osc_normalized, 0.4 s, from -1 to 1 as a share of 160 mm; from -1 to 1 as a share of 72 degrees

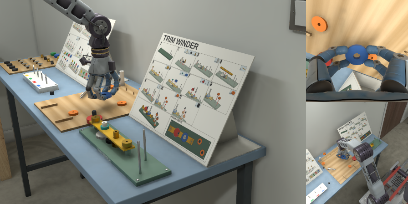R 219 -550 869, 1 -1 -100, 50 -86 1, 38, tips 19 -27 130, 18 27 131, -18 25 130, -18 -27 130. Base. Camera -1006 -37 1335, 81 -47 -35, -51 -86 -4

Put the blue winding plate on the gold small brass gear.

[-0.579, 0.137, 0.090, 0.000, 0.000, 0.000, 0.63, 0.000, 0.000, 0.000, 0.000, 0.000, 0.000, 0.000, 0.000, 0.000, 0.000, 0.000, 0.000, 0.000, 0.000, 0.000]
